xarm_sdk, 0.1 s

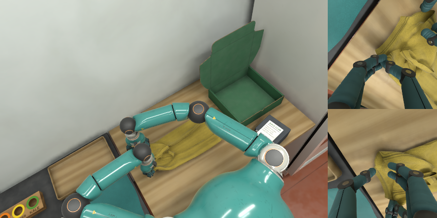R 524 142 56, -1 0 -100, -33 -94 0, 26, tips 0 -23 145, 12 20 148, -12 20 148. L 401 153 57, 7 0 -100, 61 -79 4, 0, tips 0 4 144, 12 2 145, -12 -6 147. Base. Camera -66 184 1189, 52 -19 -83, -54 -83 -15
right.set_servo_cartesian([523.6, 141.9, 56.2, -179.9, 0.5, -19.4])
right.set_gripper_position(174)
right.move_thumb(0.0, -23.1, 144.7)
right.move_index(11.5, 20.1, 147.6)
right.move_middle(-11.5, 19.5, 147.6)
left.set_servo_cartesian([401.3, 152.6, 56.8, 177.7, -3.2, 38.1])
left.set_gripper_position(0)
left.move_thumb(0.0, 3.8, 144.3)
left.move_index(11.5, 2.2, 144.7)
left.move_middle(-11.5, -5.8, 146.8)
base.move(0.0, 0.0, 0.0)

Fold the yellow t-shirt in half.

right.set_servo_cartesian([524.1, 145.5, 54.1, -179.9, 0.5, -19.2])
right.set_gripper_position(241)
right.move_thumb(0.0, -27.6, 144.1)
right.move_index(11.5, 25.1, 147.6)
right.move_middle(-11.5, 25.5, 147.6)
left.move_thumb(0.0, -22.3, 126.9)
left.move_index(11.5, 19.3, 134.4)
left.move_middle(-11.5, 17.9, 133.3)
